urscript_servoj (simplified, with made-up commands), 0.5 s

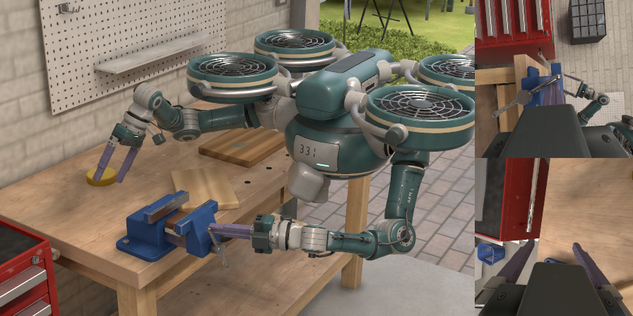R joints 59 58 -21 91 48 -107 94, 420 -431 139, 43 -25 -87, -90 -6 -43, 80. L joints 35 13 -36 87 94 -39 32, 431 -93 105, 33 -94 -4, 1 -4 100, 0. Torso joints 509. Camera 1519 713 891, -75 -51 -41, -56 83 0
right: servoj([1.0341, 1.0070, -0.3675, 1.5840, 0.8301, -1.8723, 1.6447])
right: rq_move(0)
left: servoj([0.6131, 0.2323, -0.6326, 1.5118, 1.6421, -0.6850, 0.5544])
left: rq_move(255)
set_torso([0.509])

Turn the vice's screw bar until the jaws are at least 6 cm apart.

right: servoj([1.0306, 1.0084, -0.3657, 1.5877, 0.8325, -1.8737, 1.6471])
left: servoj([0.6604, 0.1721, -0.7331, 1.2308, 1.4654, -0.6484, 0.5554])
left: rq_move(254)
